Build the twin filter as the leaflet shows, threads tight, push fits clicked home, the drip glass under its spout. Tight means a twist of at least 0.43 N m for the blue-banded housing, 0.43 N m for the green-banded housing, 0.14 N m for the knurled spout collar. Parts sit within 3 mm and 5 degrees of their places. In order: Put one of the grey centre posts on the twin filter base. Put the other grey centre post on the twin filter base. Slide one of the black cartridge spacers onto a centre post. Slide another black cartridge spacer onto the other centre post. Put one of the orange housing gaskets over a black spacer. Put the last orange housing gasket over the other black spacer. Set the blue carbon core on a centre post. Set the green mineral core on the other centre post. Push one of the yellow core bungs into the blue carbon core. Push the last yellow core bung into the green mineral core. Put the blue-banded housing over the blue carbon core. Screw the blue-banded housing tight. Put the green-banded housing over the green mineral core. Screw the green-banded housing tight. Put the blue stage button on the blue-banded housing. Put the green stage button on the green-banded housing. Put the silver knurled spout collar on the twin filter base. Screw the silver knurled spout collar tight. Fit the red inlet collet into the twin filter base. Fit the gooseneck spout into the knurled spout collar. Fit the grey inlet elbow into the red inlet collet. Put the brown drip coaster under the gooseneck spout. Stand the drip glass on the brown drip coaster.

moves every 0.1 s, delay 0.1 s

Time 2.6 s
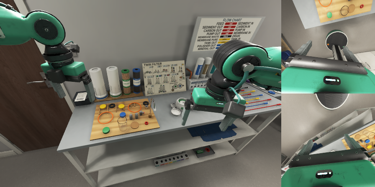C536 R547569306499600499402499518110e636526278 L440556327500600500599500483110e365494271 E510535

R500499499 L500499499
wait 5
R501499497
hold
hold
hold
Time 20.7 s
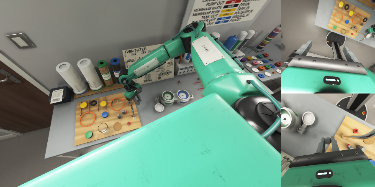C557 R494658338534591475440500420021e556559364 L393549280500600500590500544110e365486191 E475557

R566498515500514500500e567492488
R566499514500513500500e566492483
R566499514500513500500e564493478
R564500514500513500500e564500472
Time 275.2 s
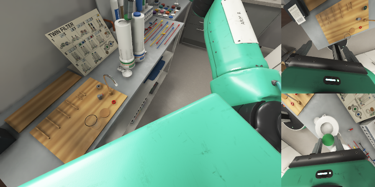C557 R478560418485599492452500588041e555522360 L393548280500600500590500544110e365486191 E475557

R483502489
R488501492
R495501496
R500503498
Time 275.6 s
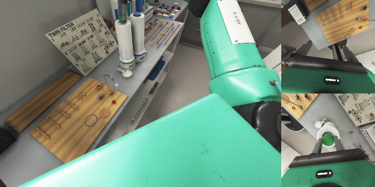C557 R471561415485599492452500588041e552522360 L393548280500600500590500544110e365486191 E475557

R502507499
R502509499
R501506499
hold
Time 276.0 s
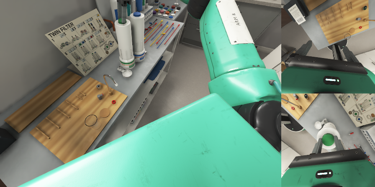C557 R470563414485598492452500588041e552524361 L393548280500600500590500544110e365486191 E475557

hold
hold
R501506499
R501510498
R500514498
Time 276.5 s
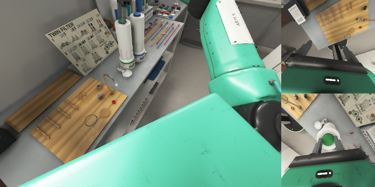C557 R470564415485598492452500588041e552524361 L393548280500600500590500544110e365486192 E475557

R500518498
R500517498499500499500
hold
R501511498
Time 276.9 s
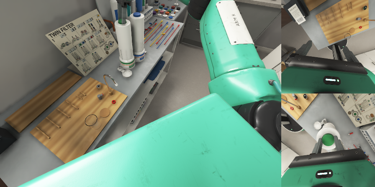C557 R470564415484598493452499588041e552524362 L393548280500600500590500544110e365487192 E475557

R501506498
R501501498
R502497498
R502496498
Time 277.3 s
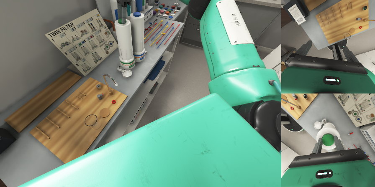C557 R470564415484598493452499588041e552524361 L393548280500600500590500544110e365486192 E475557

hold
hold
R501496498499500499515
hold
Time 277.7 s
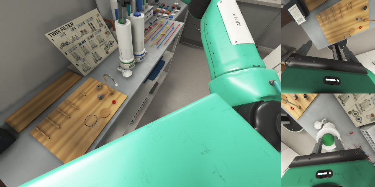C557 R471564414484598493452499588041e553524360 L393548280500600500590500544110e365486191 E475557

hold
hold
R501498500
R501491499
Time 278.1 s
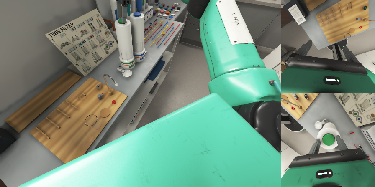C557 R470563414485599492452500588056e552523361 L393548280500600500590500544110e365486191 E475557

R495488491500500501500
R484490480499499502500
R473501468498498504500e497499499
R465514458497498507500
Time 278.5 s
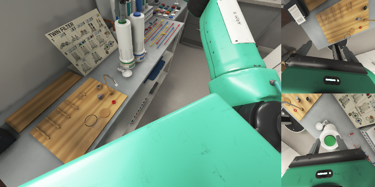C557 R467560411484598491452500588056e551522360 L393548280500600500590500544110e365486191 E475557

R464527453495497508500
R465535452494497509500
R468540453494496510485
R472544454494496510500
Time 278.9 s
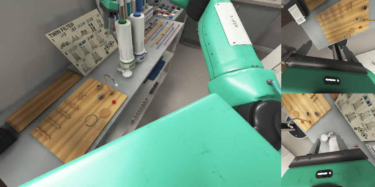C557 R453570393475595484448500586056e552527362 L393549280500600500590500544110e365486191 E475557

R475547455494496510500
R477549456493497510500e501533504
R480550458493496510500
R482553461493496510500
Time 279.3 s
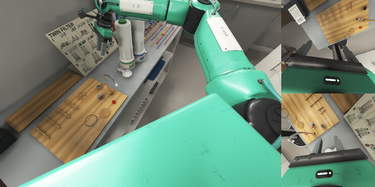C557 R441589374463589474444500583041e553540364 L393548280500600500590500544110e365486191 E475557

R485555466494497509500
R487556471494497508500
R489550478495497507500
R493540486497498505500
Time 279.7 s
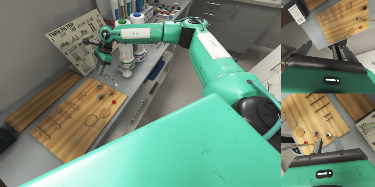C557 R435609361455582466440500580041e552557364 L393548280500600500590500544110e365486191 E475557

R496528492498499504500
R498520495
R499513497
R499508498
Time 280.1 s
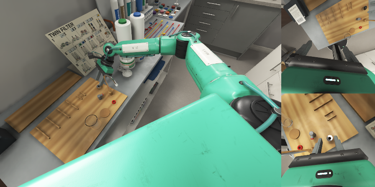C557 R431626355450577460438500578041e551567363 L393548280500600500590500544110e365486191 E475557

R500504499
Re498499500
hold
hold
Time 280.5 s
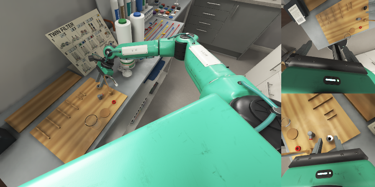C557 R431628355450577460438500578041e550569362 L393549280500600500590500544110e365486191 E475557

hold
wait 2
R501499501
hold
hold
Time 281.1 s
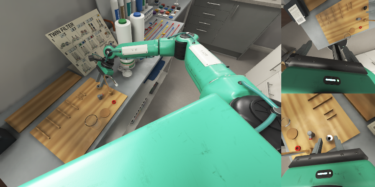C557 R431628355450577461438500578041e550568363 L393549280500600500590500544110e365486191 E475557

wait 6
R501503499
R499508499
R498513499
R498516499
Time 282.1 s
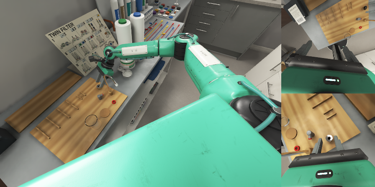C557 R431630355450577460438500578041e550569362 L393549280500600500590500544110e365487191 E475557

R499515498
R499511498
hold
R501501499500500501460
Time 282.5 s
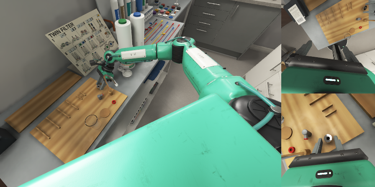C557 R430636355450577460438500578041e548573361 L393549280500600500590500544110e365486191 E475557

R501499500
hold
hold
R501498499
R501492500
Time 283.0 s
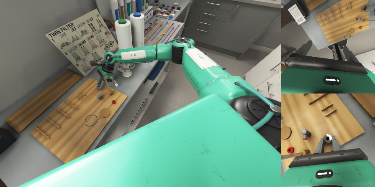C557 R429637355449577460438500578026e548573361 L393549280500600500590500544110e365487191 E475557

R501483501500504500500
R502469504500517500500
R504457508500530500500e523459507
R508455513500535500500e524450506
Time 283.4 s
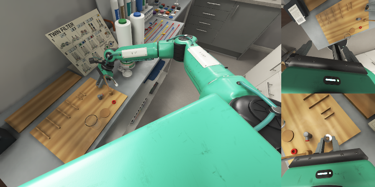C557 R430630355446577466446500584026e551569362 L393549280500600500590500544110e365486191 E475557

R510461515500534500500e518450503 Le501498503
R511466518500535500500e514460501
R513469523500536500500e513471499 Le500502503
R516472527500538501500
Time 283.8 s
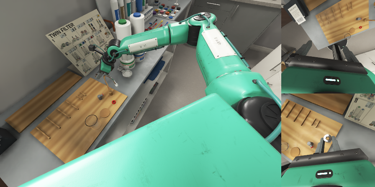C557 R433614362436577496493500600026e559549364 L393549280500600500590500544110e365486192 E475557

R521479533500541501500
R526485541501546501500
R532497544500549500500e498503500
R537506543500550500500e492507501 Le500499503
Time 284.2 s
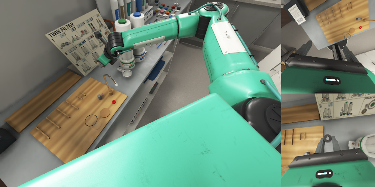C557 R441605376444577531549500587026e564543364 L393548280500600500590500544110e365487192 E475557

R535518535500549500500e483512502
R529531524501546500500
R521539514501540500500
R513535506500531500500
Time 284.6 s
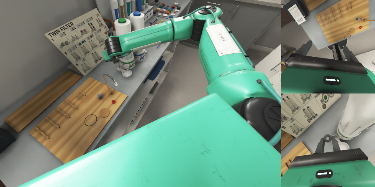C557 R454611391477577560593501536026e558547364 L393548280500600500590500544110e365486191 E475557

R508528501500522499500
R505520499500515499500
R504514499500509500500
R502510499
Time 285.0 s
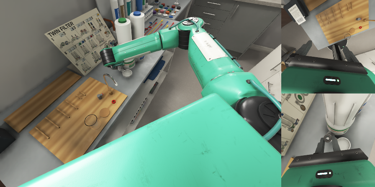C557 R458623393499577564600500501026e549555364 L393547280500600500590500544110e365486191 E475557

R502507499500501500500
R501505499
hold
hold
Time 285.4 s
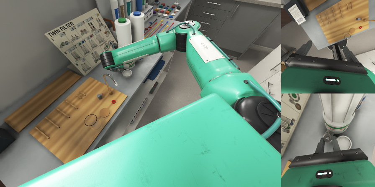C557 R458627393502577564600500497026e548558364 L393547280500600500590500544110e365486191 E475557

hold
hold
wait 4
R502501506
R502502513
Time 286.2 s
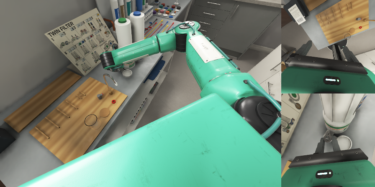C557 R458627393502577564600500498026e548558364 L393547280500600500590500544110e365486191 E475557

R502503517
R501503516
R501504509
R501504502
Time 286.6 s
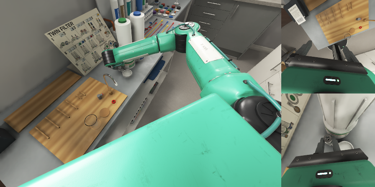C557 R459628400502577564600500498026e548559364 L393547280500600500590500544110e365486191 E475557

R501505499
R501505499
hold
R501501500
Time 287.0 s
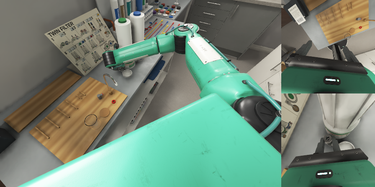C557 R459631400502577564600500498026e548560364 L393547280500600500590500544110e365486191 E475557

hold
hold
R501505500
R501510500500503500500
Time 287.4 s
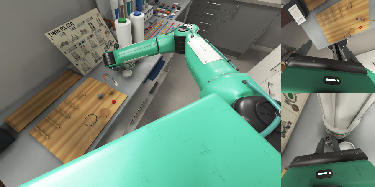C557 R458631400502577564600500498026e547560364 L393547280500600500590500544110e365486191 E475557

R501508500500520500500
R501501500500537500500e456512493
R501501500500546500500
R501501500500548500500
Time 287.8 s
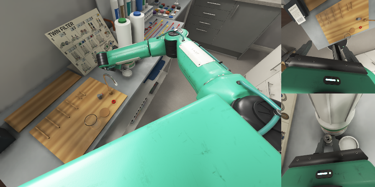C557 R458634400519577561596500471026e538564362 L393547280500600500590500544110e365486192 E475557

R501501500500548501500
R501501500501547501500
R501501500501544500500
R501501500501540500500
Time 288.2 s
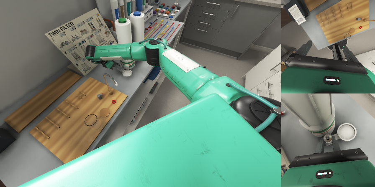C557 R459634400557577530548500412026e517570355 L393548280500600500590500544110e365486192 E475557

R501501500501530501500
R501501499501515501500
R502500500500496501510
R502499500500478501507
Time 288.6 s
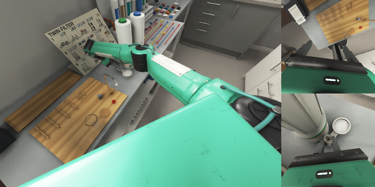C557 R459634400564576509515500401026e502572348 L393548280500600500590500544110e366486192 E475557

R502498500501466501500
R502498499500459500500
R502499499500455500500
R501499499500453500500
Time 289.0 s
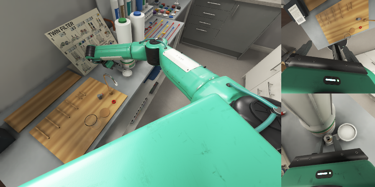C557 R459634400551577539562500421033e517570355 L393547280500600500590500544110e365486191 E475557

R501499499499452500500
R501499500499453500500
R501499499499455500500
R501499498500470500500e532489505
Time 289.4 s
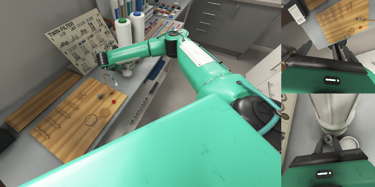C557 R459634400514577563598500479033e538564362 L393547280500600500590500544110e365486191 E475557

R501499499500490501487
R500500500500516501500
R500499501500536500500
R501499500500547500500
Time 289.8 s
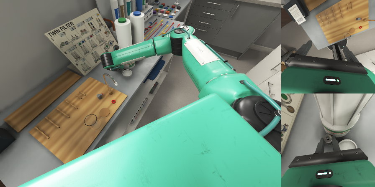C557 R458633400512577563598500481026e544562363 L393547280500600500590500544110e365486191 E475557

R501499500500549501500
R501499500501549500492
R501499500501548500500
R501499500501545500500
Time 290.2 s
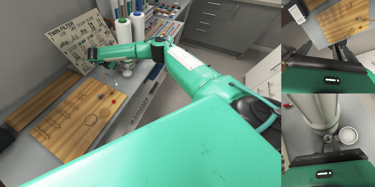C557 R459633400550577540563499423026e523569358 L393547280500600500590500544110e365486191 E475557

R501499500501541500500
R501500500501532500500
R502500499501517500500
R502499500501498500510
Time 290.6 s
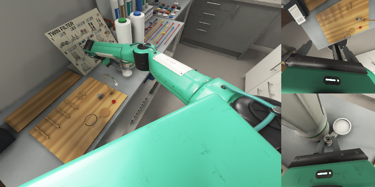C557 R459633400563577512519499402026e504572349 L393547280500600500590500544110e366486192 E475557

R502499500501479500508
R502499499500467500500
R502499498500459501500
R502499498500455501500
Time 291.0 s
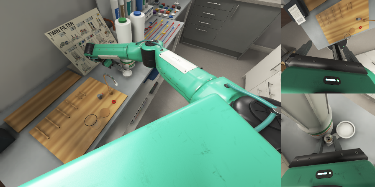C557 R459633400557577531548500412034e513571353 L393547280500600500590500544110e366486191 E475557

R501499499499453500500
R500499499499453499500
R501499499500452500500e549484512
R502499499500454500500
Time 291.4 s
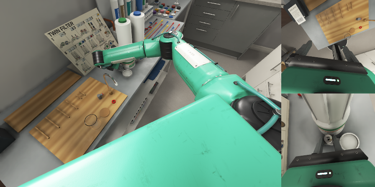C557 R458633400524576560593500463034e533566361 L393547280500600500590500544110e365486191 E475557

R502499499499470500500
R501500499499491500486
R499500500500516501500
R500500500500536500500
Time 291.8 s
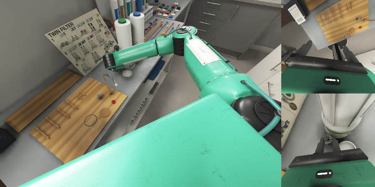C557 R458634400504577564600500494026e546562363 L393548280500600500590500544110e365486191 E475557

R500500500500546501500e448515490
R500500500501549501492
R501500500501549501500
R501500500501548501500
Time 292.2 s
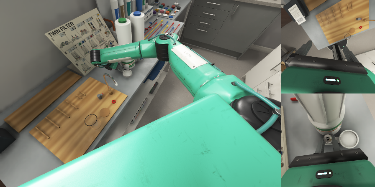C557 R459633400542577548576499435026e528567360 L393547280500600500590500544110e365486192 E475557

R501500500501545501500
R500500500501542501500
R500500500501532500500
R500500500501517500500
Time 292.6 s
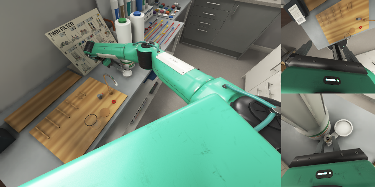C557 R459633400561577518529499404026e508572351 L393547280500600500590500544110e365486192 E475557

R501500500501498501510
R501500500501479501507
R501500500501466501500
R502499499500459500500
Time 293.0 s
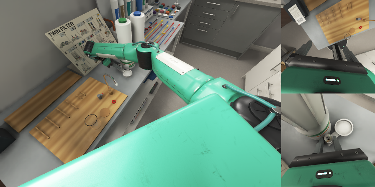C557 R459634401562577518528500404033e508572351 L393548280500600500590500544110e366486192 E475557

R502498498500455500500
R501498498500453500500
R501499498499453500500
R501500499499453500500
